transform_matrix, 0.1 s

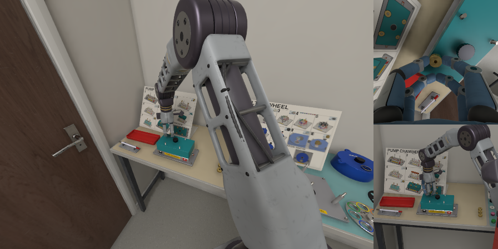R 881 79 105, 0 0 -100, -99 12 0, 19, tips 19 -17 147, 18 18 147, -18 6 142, -18 -6 142. Base. Head -18 33. Camera 297 162 541, 80 -26 -54, -31 -95 0
matrix: -0.119 -0.993 0.002 0.881 -0.993 0.119 0.002 0.079 -0.003 -0.001 -1.000 0.105; gripper: 0.019; thumb: 0.019 -0.017 0.147; index: 0.018 0.018 0.147; middle: -0.018 0.006 0.142; ring: -0.018 -0.006 0.142
base: 0.000 0.000 0.000
head: -0.319 0.574

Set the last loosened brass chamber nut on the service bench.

matrix: -0.122 -0.993 0.002 0.881 -0.993 0.122 0.002 0.079 -0.002 -0.002 -1.000 0.106; gripper: 0.004; thumb: 0.018 -0.007 0.143; index: 0.019 0.003 0.141; middle: -0.018 0.005 0.142; ring: -0.018 -0.005 0.142
head: -0.316 0.574
